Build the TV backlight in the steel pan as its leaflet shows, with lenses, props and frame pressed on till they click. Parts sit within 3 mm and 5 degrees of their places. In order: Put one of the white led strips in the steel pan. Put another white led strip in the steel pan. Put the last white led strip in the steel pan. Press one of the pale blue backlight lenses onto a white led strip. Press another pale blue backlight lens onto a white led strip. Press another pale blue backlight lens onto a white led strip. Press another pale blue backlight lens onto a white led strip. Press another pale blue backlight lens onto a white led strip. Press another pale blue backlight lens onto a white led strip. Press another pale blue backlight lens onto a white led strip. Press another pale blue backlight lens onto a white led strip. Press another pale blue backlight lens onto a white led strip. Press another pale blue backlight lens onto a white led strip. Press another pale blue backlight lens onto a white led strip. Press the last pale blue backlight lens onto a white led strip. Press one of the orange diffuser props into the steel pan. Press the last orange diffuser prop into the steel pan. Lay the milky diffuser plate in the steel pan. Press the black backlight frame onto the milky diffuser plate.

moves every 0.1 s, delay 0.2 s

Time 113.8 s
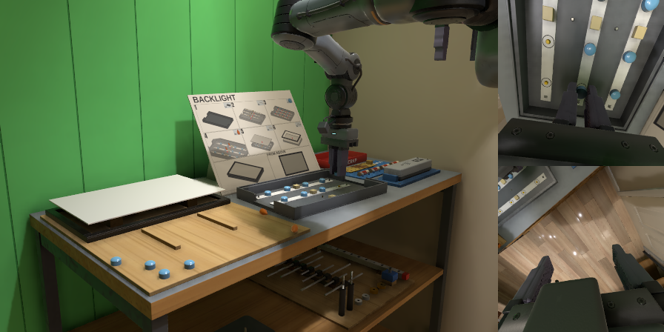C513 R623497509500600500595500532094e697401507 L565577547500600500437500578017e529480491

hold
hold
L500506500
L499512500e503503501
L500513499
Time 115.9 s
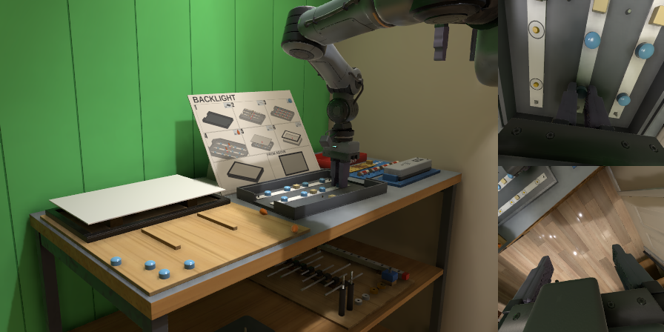C513 R623497509500600500595500532094e697401507 L566585548500600499438501578017e532484492

L500507499
L500501499501500500510
L500500500500500500507
L500500500
hold
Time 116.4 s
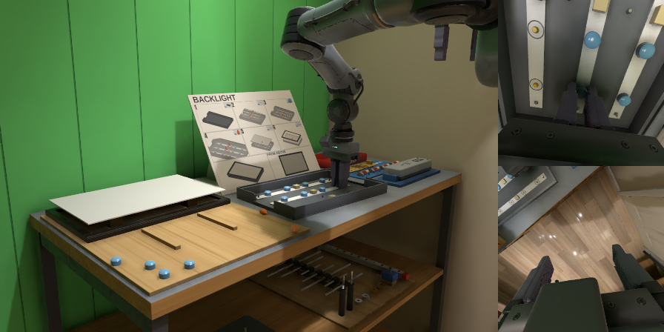C513 R623497509500600500595500532094e697401507 L566585548500600500438500578017e532484491

hold
hold
L500498500
L500492500
L500486500
L500490500
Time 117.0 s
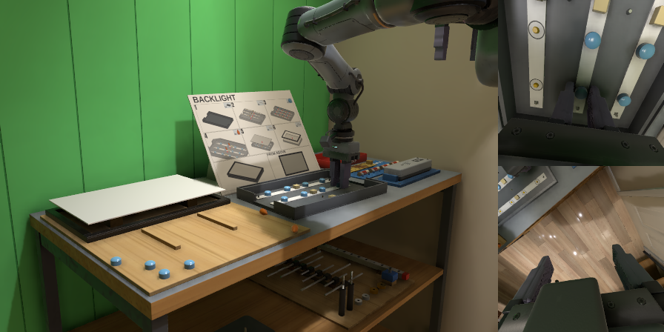C513 R623497509500600500595500532094e697401507 L566584548500600500437500578024e531483491

L499497500
L500499500
hold
L500500500
L500501500500500500476
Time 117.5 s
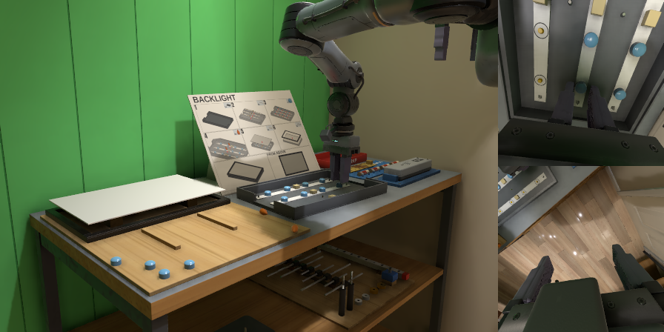C513 R623497509500600500595500532094e697401507 L566580548500600500437500578024e530481491

hold
hold
hold
hold
hold
hold
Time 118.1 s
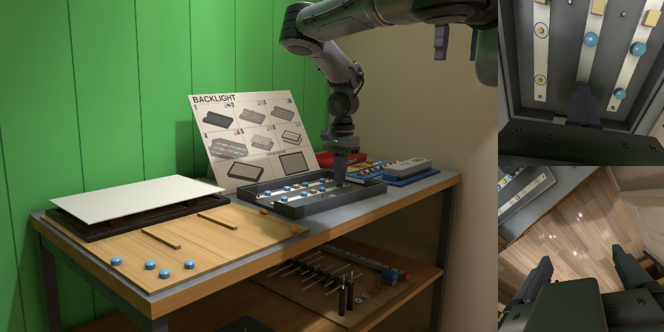C513 R623497509500600500595500532094e697401507 L566581548500600500437500578000e531481491

L500503500
L500506500
L500505500
hold
hold
L500501499
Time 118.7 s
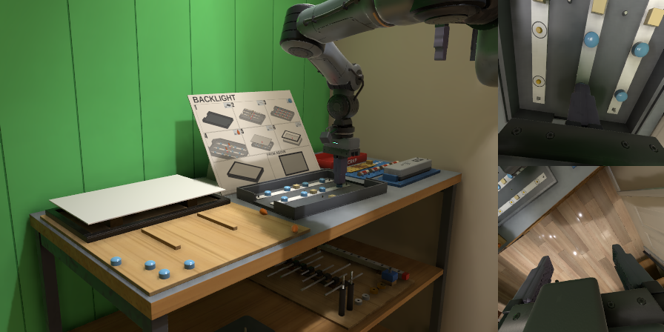C513 R623497509500600500595500532094e697401507 L566582548500600500437500578000e531482491

hold
L500504499
L500508499
L500512499
L500515499
hold
L500516499
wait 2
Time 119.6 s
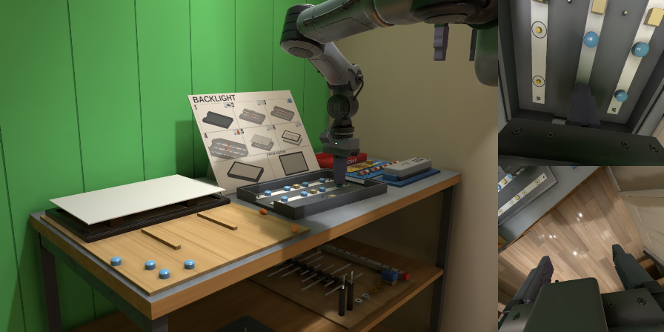C513 R623497509500600500595500532094e697401507 L566582548501600499438501578000e531483491

L500506499
L500497498
L498487496e493489498
L493478492
L484480479
L476487464500500500530
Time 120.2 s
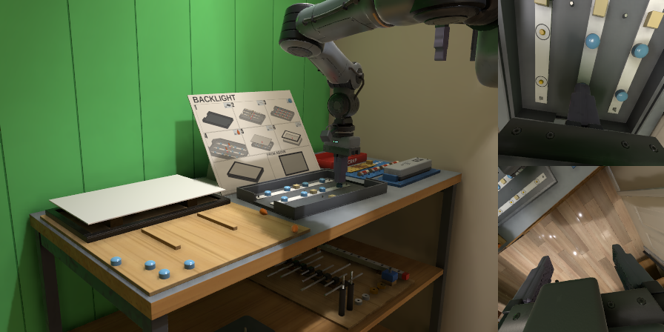C513 R623497509500600500595500532094e697401507 L565579547500600500438500578000e528479490

L471493457
L470498457
L471500457
L471501456e470495461
L471501457
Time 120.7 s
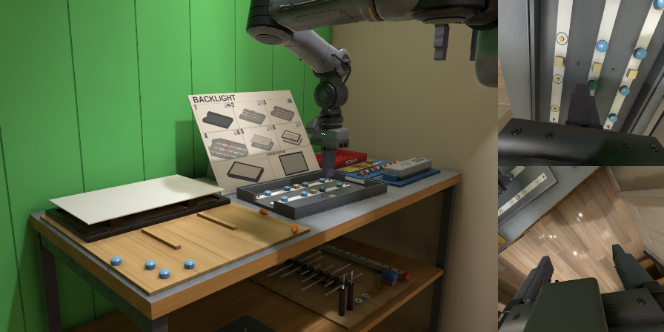C513 R623497509500600500595500532094e697401507 L551573526500600500438500578000e507476471

L471500457
L471500457
L471501456
L470501456
L470501456
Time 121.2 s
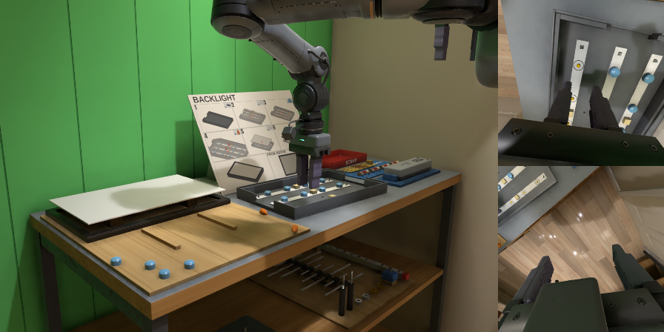C513 R623497509500600500595500532094e697401507 L534573503500600500438500578030e493475446

L471500457
L471500457
L471500457
L471501457
L471501457
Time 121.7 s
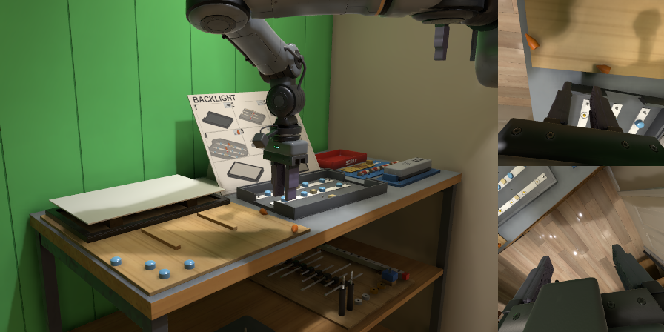C513 R623497509500600500595500532094e697401507 L518573478500600500438500578030e489474415

L470500457
L471500457
L471500457e519501451
L471500457e520502453
L471500457
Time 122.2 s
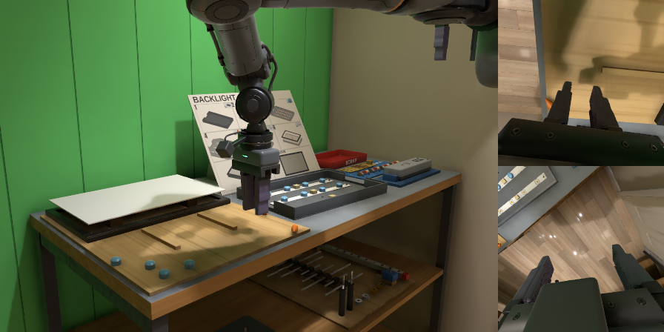C513 R623497509500600500595500532094e697401507 L501573454500600500438500578030e496474386

L470500456
L470501457
L471502457
L473503459e517500479
L478507469e511501487
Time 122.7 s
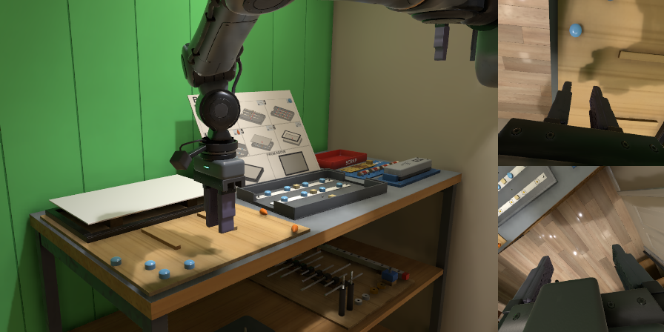C513 R623497509500600500595500532094e697401507 L484574431501600500438500578030e506472367

L486510480
L493507490
hold
hold
hold
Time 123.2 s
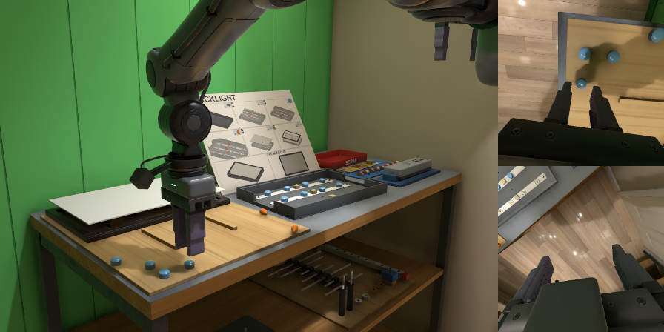C513 R623497509500600500595500532094e697401507 L476577418501600500438500578030e509472363

hold
L500507500
L500514501
L500517501
L500515500
L500509500
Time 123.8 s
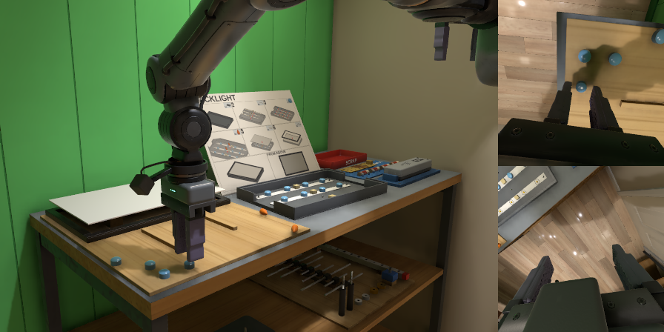C513 R623497509500600500595500532094e697401507 L476581418500600500438500578030e508473366

hold
hold
L500500500500500500470
hold
hold
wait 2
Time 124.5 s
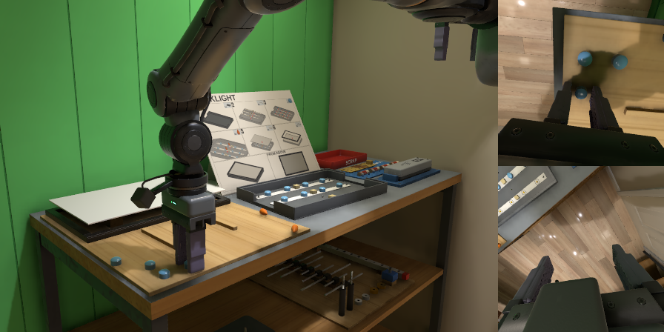C513 R623497509500600500595500532094e697401507 L476584418500600500438501578029e507473367

hold
L500497500
L501487502
L505478507e507500491
L514477520
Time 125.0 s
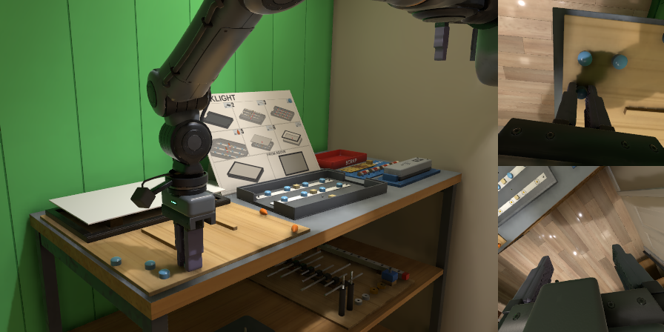C513 R623497509500600500595500532094e697401507 L476583418500600500438500578017e507472366

L524481534500500500500
L529488543
L530496545
L531500546
L531500546
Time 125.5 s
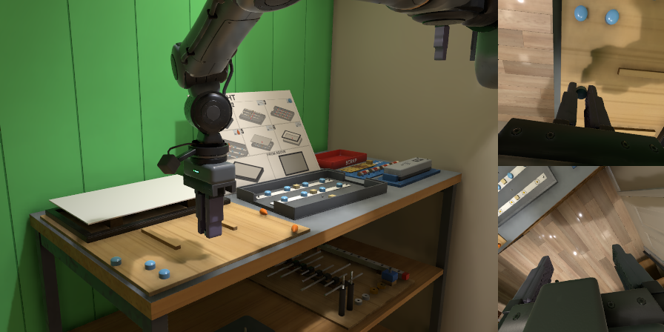C513 R623497509500600500595500532094e697402507 L487573434500600500437500578016e503473372

L531500545
L531500545
L531500545
L531500545e485500554
L531500545e488497557
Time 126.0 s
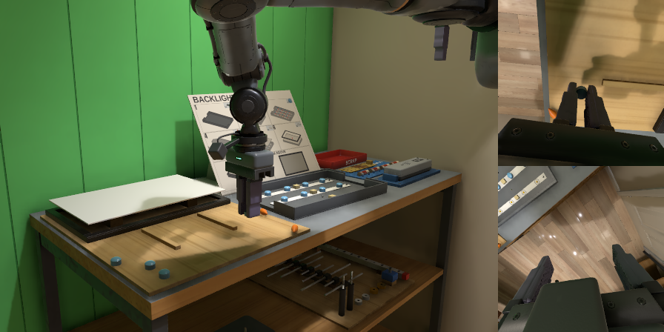C513 R623497509500600500595500532094e697402507 L504573459500600500437500578016e492474397

L531500545
L531500545
L531500545
L530502545
L529505542
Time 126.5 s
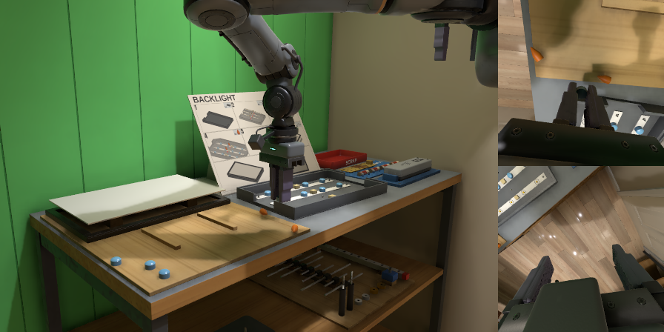C513 R623497509500600500595500532094e697401507 L522574484500600500437500578016e490474430

L522510532e511503541
L514514520
L506510508
hold
L499500500
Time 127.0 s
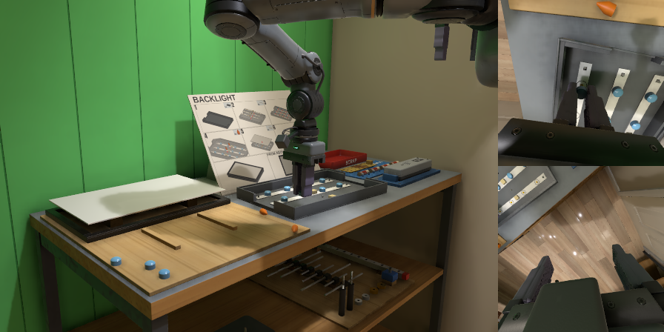C513 R623497509500600500595500532094e697401507 L534578501500600500438500578016e495476450

hold
hold
L499505499
L499511499
L500512500
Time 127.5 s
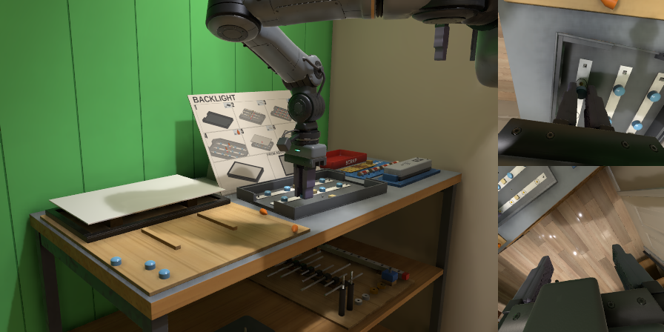C513 R623497509500600500595500532094e697401507 L534579501500600500437500578016e495476450

L500510500
L500507500
L500505500
hold
hold
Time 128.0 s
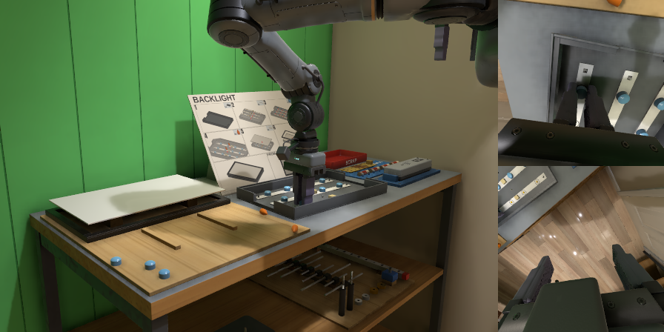C513 R623497509500600500595500532094e697401507 L534584501500600500438500578016e495479451

hold
L500507500
L500513500
L500513500
hold
